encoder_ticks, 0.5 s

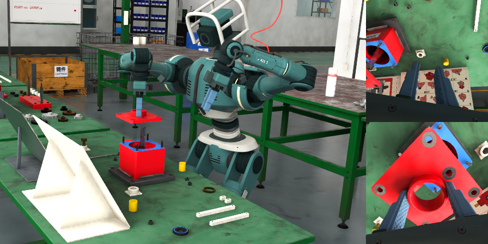R joints 102 1 -82 63 -83 102 -75, 504 36 248, 0 0 -100, 66 75 0, 57. L joints 137 67 -114 98 113 -86 -6, 466 335 319, 28 -22 -94, 60 80 -1, 24. Torso joints 351. Base. Camera 1730 1441 654, -70 -67 -23, -70 71 6
3203,2064,1110,2764,1105,3210,1191,57,3601,2809,751,3162,3331,1067,1976,24,351,0,0,2048

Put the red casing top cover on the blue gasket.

3209,1987,1102,2669,1098,3202,1170,47,3602,2812,752,3165,3332,1067,1976,24,351,0,0,2048
